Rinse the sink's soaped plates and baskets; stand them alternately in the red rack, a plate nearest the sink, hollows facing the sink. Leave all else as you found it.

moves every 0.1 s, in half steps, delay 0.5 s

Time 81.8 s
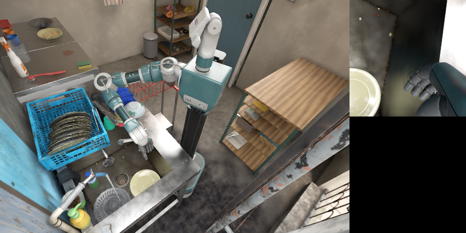C549 R481745382530587461491544590052t515514624i521581625m504581625r488581621l472583609e426662438

R486594500476452511500e516534498
R492568506484464508500
R498540508492476504500
R500518508
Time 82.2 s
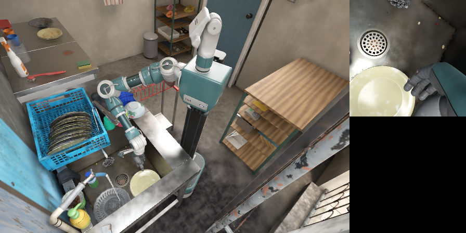C549 R472770373535579451452561563052t515514624i521581625m504581625r488581621l472583609e429670435

hold
hold
hold
hold
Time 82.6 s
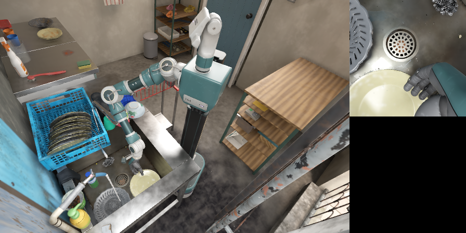C549 R469787372545575452433564536052t515514624i521581625m504581625r488581621l472583609e432678434

hold
R502500502
R502502504
hold
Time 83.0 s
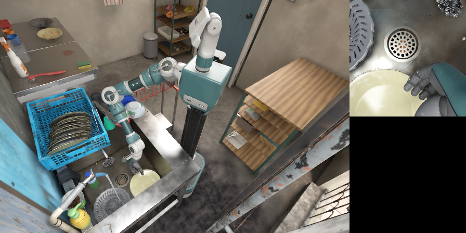C549 R469788373547575453431564534052t515514624i521581625m504581625r488581621l472583609e433678435

hold
R502498500
hold
hold
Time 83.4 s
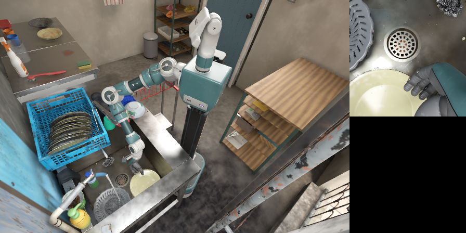C549 R469788373547575453432564534052t515514624i521581625m504581625r488581621l472583609e433678435

hold
hold
hold
hold
